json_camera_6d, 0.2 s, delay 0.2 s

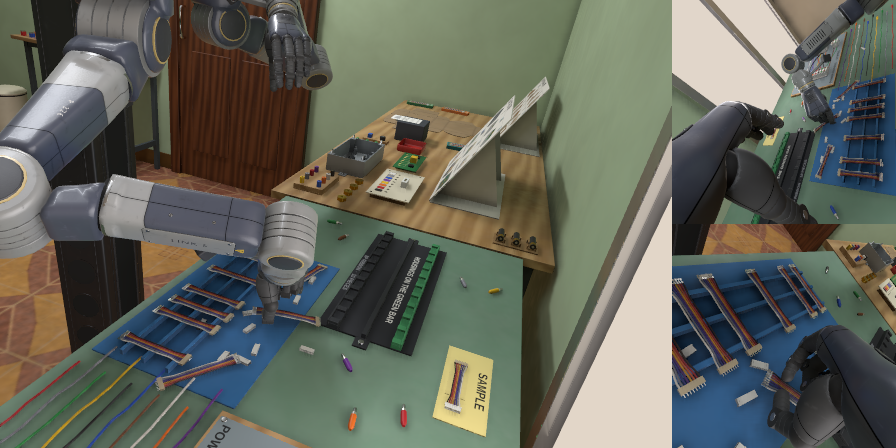R -109 143 756, -13 88 46, -10 -47 88, 3, tips 18 34 106, 19 59 108, 6 45 63, -10 42 56, -22 42 51. L -112 -272 915, -6 98 20, -27 -21 94, 96, tips 15 12 123, 21 -106 124, 4 -106 125, -13 -107 122, -28 -104 102. Base. Camera 490, 12 -89 -44
{"right": {"position": [-0.109, 0.143, 0.756], "rotation": [-0.987, -0.066, -0.146, -0.099, -0.468, 0.878], "gripper": 0.003, "thumb": [0.018, 0.034, 0.106], "index": [0.019, 0.059, 0.108], "middle": [0.006, 0.045, 0.063], "ring": [-0.010, 0.042, 0.056], "little": [-0.022, 0.042, 0.051]}, "left": {"position": [-0.112, -0.272, 0.915], "rotation": [-0.961, 0.001, -0.275, -0.270, -0.210, 0.940], "gripper": 0.096, "thumb": [0.015, 0.012, 0.123], "index": [0.021, -0.106, 0.124], "middle": [0.004, -0.106, 0.125], "ring": [-0.013, -0.107, 0.122], "little": [-0.028, -0.104, 0.102]}, "base": [0.000, 0.000, 0.000]}

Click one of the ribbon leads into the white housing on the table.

{"right": {"position": [-0.101, 0.113, 0.735], "rotation": [-0.992, -0.125, -0.030, 0.031, -0.456, 0.889], "gripper": 0.001, "thumb": [0.019, 0.039, 0.104], "index": [0.020, 0.053, 0.105], "middle": [0.006, 0.044, 0.063], "ring": [-0.011, 0.042, 0.056], "little": [-0.021, 0.041, 0.051]}, "left": {"position": [-0.112, -0.272, 0.915], "rotation": [-0.961, 0.001, -0.275, -0.269, -0.209, 0.940], "gripper": 0.096, "thumb": [0.015, 0.012, 0.123], "index": [0.021, -0.106, 0.124], "middle": [0.004, -0.106, 0.125], "ring": [-0.013, -0.107, 0.122], "little": [-0.028, -0.104, 0.102]}, "base": [0.000, 0.000, 0.000]}
